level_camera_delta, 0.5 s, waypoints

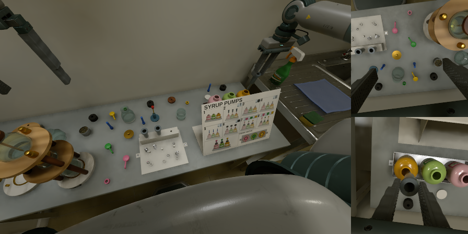R 440 408 569, -1 100 0, -98 -1 -21, 36. L -354 206 247, 0 100 0, -97 0 -26, 128. Base. Head -15 55. Camera 1487, 0 82 57, 100 0 0

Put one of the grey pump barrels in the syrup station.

R510518506501500499495 L500500500 B500500500 E500500
